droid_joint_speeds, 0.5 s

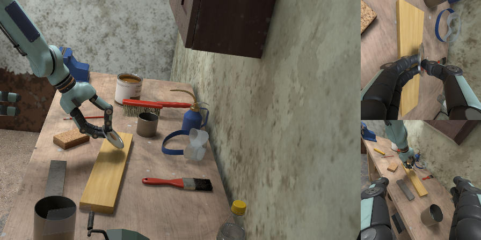R joints 8 1 1 138 74 51 -90, 510 -94 1184, 53 79 -31, 83 -39 41, 152, tips 0 -92 177, 15 90 178, -15 90 178. L joints -51 45 -62 121 159 8 43, 672 277 995, 63 23 -74, 69 25 67, 0, tips 0 11 176, 15 -10 177, -15 -10 177. Torso joints 526. Camera 1064 -956 1672, -11 90 -43, 97 20 17

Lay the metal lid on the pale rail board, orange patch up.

[0.00, -0.01, 0.00, 0.00, 0.00, 0.00, 0.01, 0.00, 0.000, 0.000, 0.000, 0.000, 0.000, 0.000, 0.000, 0.000, 0.000, -0.01, 0.21, -0.05, 0.10, -0.25, 0.26, 0.26, 1.00, 0.000, 0.000, 0.000, 0.000, 0.003, -0.001, 0.000, 0.000, 0.000, -0.001]
